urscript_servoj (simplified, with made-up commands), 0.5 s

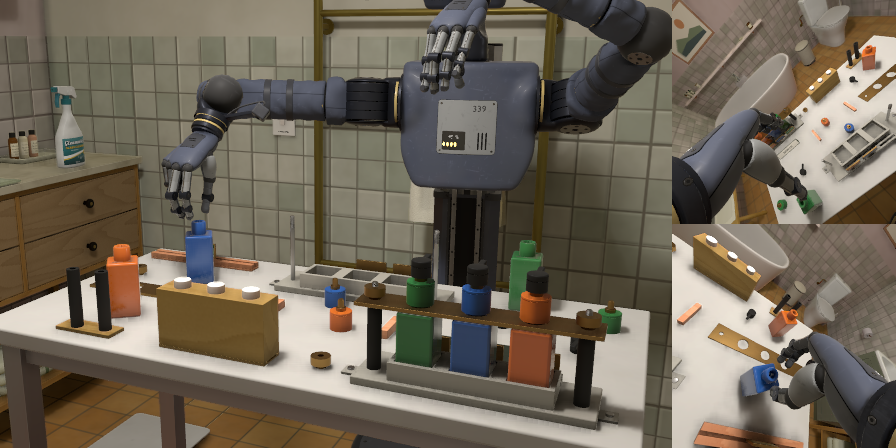R joints 97 83 -91 108 66 -69 48, 522 -453 985, 0 0 -100, 95 -32 0, 37, tips 14 21 125, 24 73 126, 6 73 126, -10 40 66, -21 39 60. L joints 116 17 -77 84 85 -88 49, 545 -18 1213, 0 0 -100, -94 34 0, 96, tips 15 12 123, 21 -106 124, 4 -106 125, -13 -107 122, -28 -104 102. Torso joints 643. Base. Camera 1753 72 1277, -95 -21 -24, -21 98 0
right: servoj([1.6897, 1.4440, -1.5871, 1.8909, 1.1492, -1.2057, 0.8367])
right: rq_move(156)
right: set_thumb([0.014, 0.021, 0.125])
right: set_index([0.024, 0.073, 0.126])
right: set_middle([0.006, 0.073, 0.126])
right: set_ring([-0.010, 0.040, 0.066])
right: set_little([-0.021, 0.039, 0.060])
left: servoj([2.0170, 0.2973, -1.3427, 1.4664, 1.4760, -1.5339, 0.8588])
left: rq_move(0)
left: set_thumb([0.015, 0.012, 0.123])
left: set_index([0.021, -0.106, 0.124])
left: set_middle([0.004, -0.106, 0.125])
left: set_ring([-0.013, -0.107, 0.122])
left: set_little([-0.028, -0.104, 0.102])
set_torso([0.643])
set_base([0.000, 0.000, 0.0000])

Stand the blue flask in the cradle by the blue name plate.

right: servoj([1.6701, 1.4340, -1.5946, 1.8906, 1.1312, -1.1863, 0.8568])
right: rq_move(155)
right: set_thumb([0.015, 0.021, 0.124])
right: set_index([0.024, 0.074, 0.126])
right: set_middle([0.006, 0.074, 0.126])
right: set_little([-0.021, 0.039, 0.059])
